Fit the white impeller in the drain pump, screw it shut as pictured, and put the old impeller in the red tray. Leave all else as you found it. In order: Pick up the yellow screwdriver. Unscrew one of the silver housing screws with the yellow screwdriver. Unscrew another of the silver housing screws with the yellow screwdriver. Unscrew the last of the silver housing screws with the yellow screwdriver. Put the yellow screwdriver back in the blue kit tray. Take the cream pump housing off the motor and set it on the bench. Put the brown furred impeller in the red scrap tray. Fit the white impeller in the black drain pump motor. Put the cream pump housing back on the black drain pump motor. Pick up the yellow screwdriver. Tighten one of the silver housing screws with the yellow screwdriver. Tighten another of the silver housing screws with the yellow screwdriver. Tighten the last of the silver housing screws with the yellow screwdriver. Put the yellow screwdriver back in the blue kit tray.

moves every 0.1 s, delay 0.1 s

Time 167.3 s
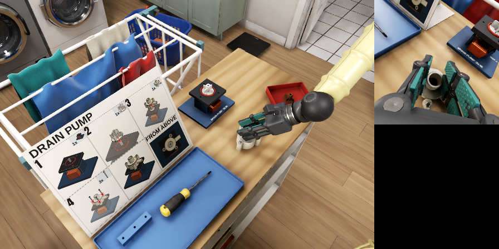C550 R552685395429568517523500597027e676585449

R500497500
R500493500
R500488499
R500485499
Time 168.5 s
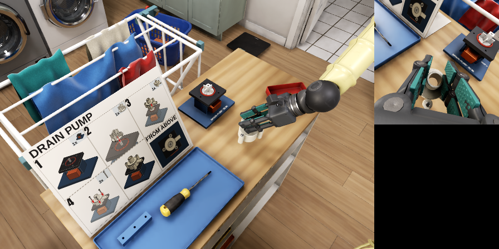C550 R552674395429568516523500597027e679579449

R486466517e506479501
R479466526e502477501
R474469532
R472474534
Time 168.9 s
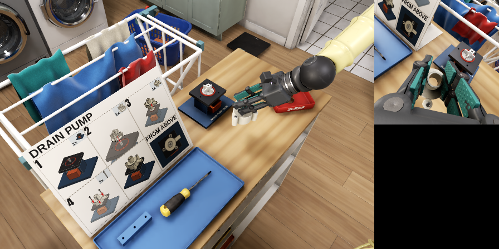C550 R545659404429568516522500597027e681571449

R471478536501500500500
R470480536
R469485537
R469490537
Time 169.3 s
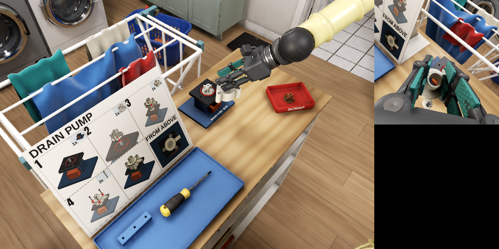C550 R532650420428568516522500598027e676561450

R472500534
R477510529501500500500
R487519516
R496523505
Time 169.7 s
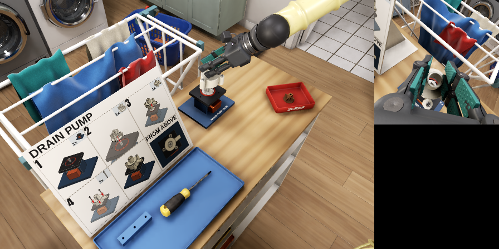C550 R520652435429568517522499598027e667557450

R500520500
R501514499
R501510499
R500507499
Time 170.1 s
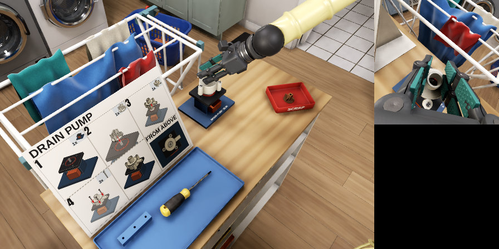C550 R520660435429568517522499598027e664562450

hold
hold
hold
R501500499
R501501499
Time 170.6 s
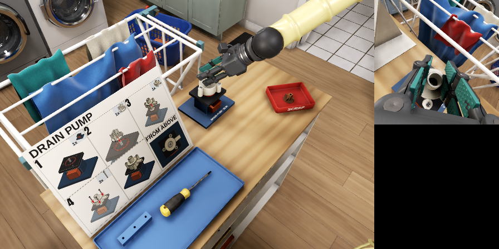C550 R520661435428568517522499598027e664564450

R501502500
R500502500
R500502499
hold
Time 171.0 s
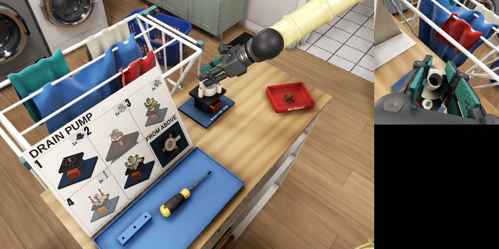C550 R520662435429568517522499598027e664564450

R500500499
R500501499
R499502499
R499503499499500500528
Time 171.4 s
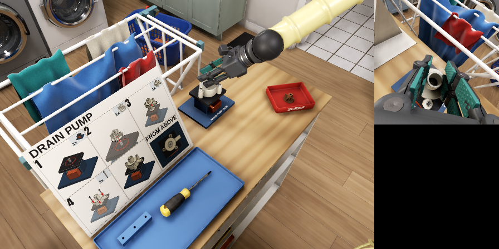C550 R520663435429568517522499598027e664565450

hold
hold
hold
hold
